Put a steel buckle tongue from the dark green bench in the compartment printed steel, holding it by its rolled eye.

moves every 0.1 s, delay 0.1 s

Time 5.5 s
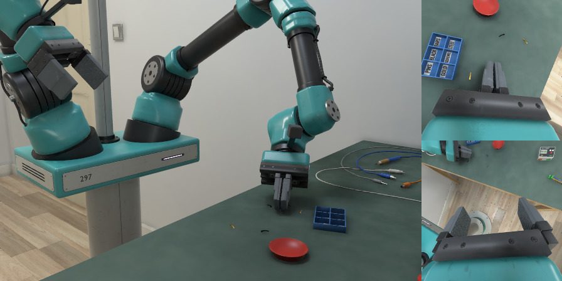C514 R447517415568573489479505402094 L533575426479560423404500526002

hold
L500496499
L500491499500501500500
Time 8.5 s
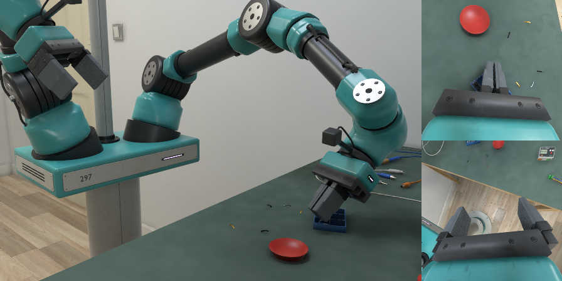C514 R447517415568573489479505402094 L546572409439572467453500588002

hold
hold
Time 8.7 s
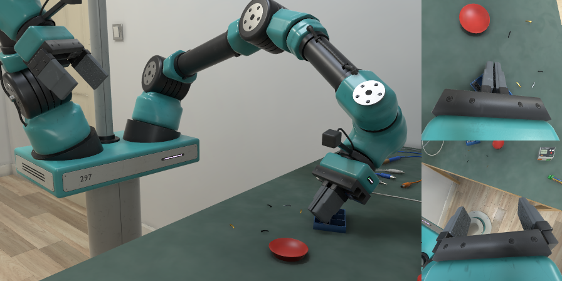C514 R447517415568573489479505402094 L546572409439572467453500588002

hold
L500500500500500500510
L500500500500500500506
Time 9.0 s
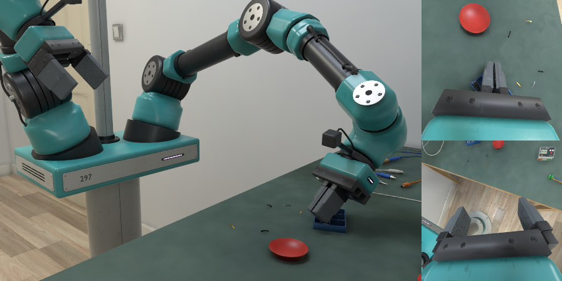C514 R447517415568573489479505402094 L546572409439572467453500588002

hold
hold
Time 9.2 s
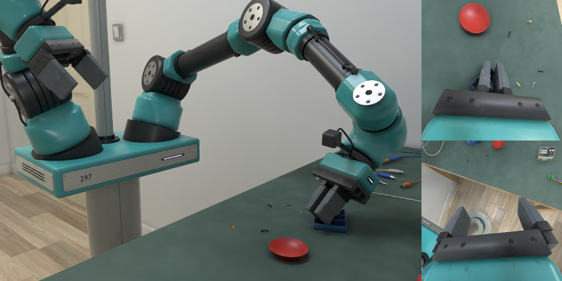C514 R447517415568573489479505402094 L546572409439572467453500588006

hold
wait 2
L500494500
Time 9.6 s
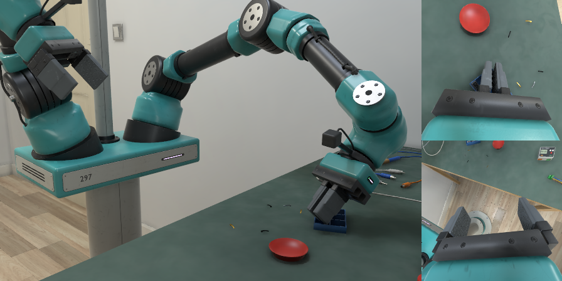C514 R447517415568573489479505402094 L546572409439572467453500588005

L500487500500500501540
L502478501499500504540
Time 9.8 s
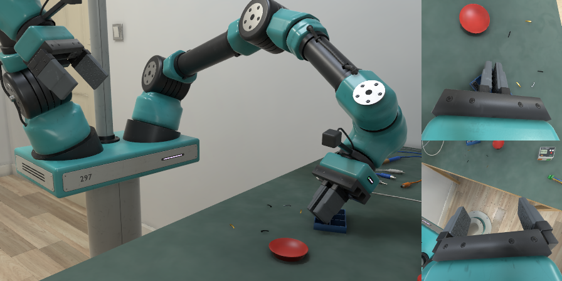C514 R447517415568573489479505402094 L546572409439572467453500588005

L505472503497500506540
L509469505496500507540
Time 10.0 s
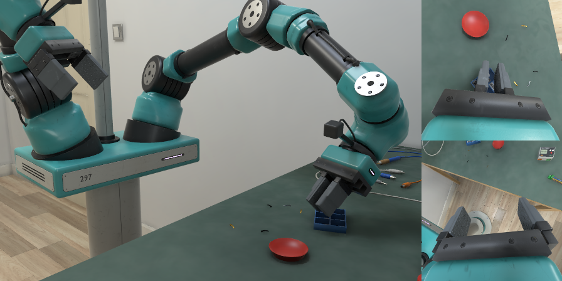C514 R447517415568573489479505402094 L546567409437570466453500588019

L511470505496500508540
L509478504497500506533
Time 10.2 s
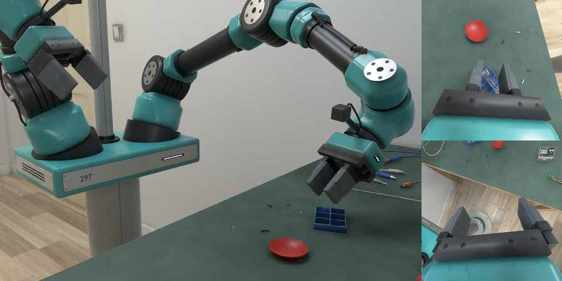C514 R447517415568573489479505402094 L548560410434566464453500588037

L507485504498500504500
hold
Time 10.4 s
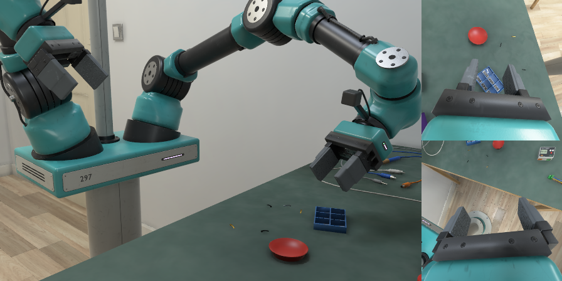C514 R447517415568573489479505402094 L550555411431562463452500588055

L502498501
hold
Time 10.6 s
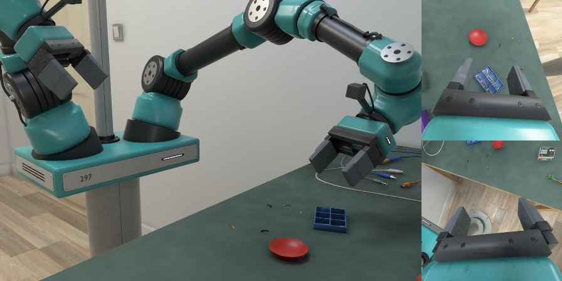C514 R447517415568573489479505402094 L551553412430560462452500588070

hold
hold
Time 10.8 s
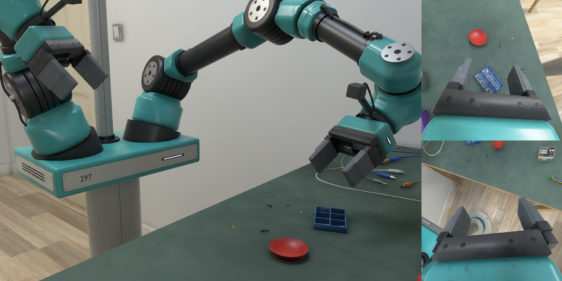C514 R447517415568573489479505402094 L551553412430560462452500588070

hold
hold
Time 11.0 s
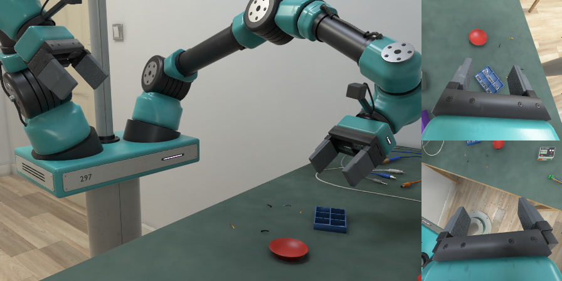C514 R447517415568573489479505402094 L551553412430560462452500588070

hold
hold
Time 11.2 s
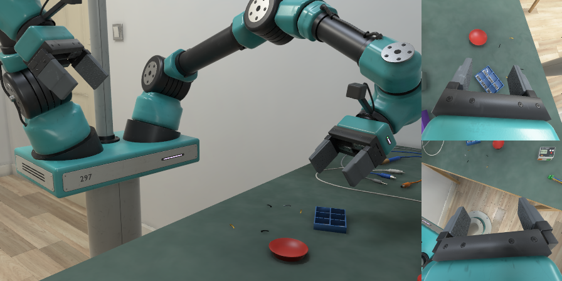C514 R447517415568573489479505402094 L551553412430560462452500588070

hold
hold
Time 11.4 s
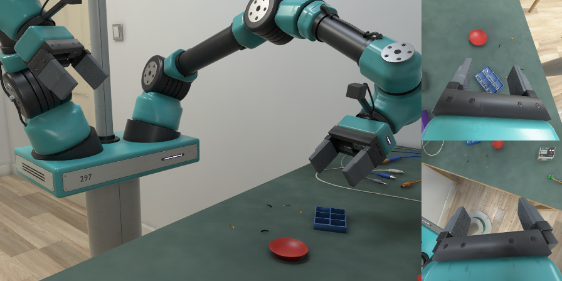C514 R447517415568573489479505402094 L551553412430560462452500588070

done
